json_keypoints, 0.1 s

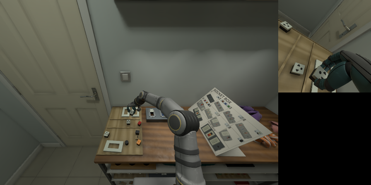R 564 216 115, 0 -1 -100, 44 90 -1, 25, tips 13 20 104, 20 58 105, 6 58 105. Base. Camera 28 159 677, 82 0 -57, 0 -100 0
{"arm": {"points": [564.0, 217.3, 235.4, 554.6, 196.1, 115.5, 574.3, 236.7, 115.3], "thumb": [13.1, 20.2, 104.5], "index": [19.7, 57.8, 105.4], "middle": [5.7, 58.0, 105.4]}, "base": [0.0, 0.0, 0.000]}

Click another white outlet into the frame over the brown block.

{"arm": {"points": [581.5, 131.9, 236.0, 577.5, 117.1, 116.0, 584.5, 146.7, 116.0], "thumb": [14.0, 33.6, 101.3], "index": [19.6, 51.2, 104.2], "middle": [5.3, 51.2, 103.3]}, "base": [0.0, -0.2, 0.000]}
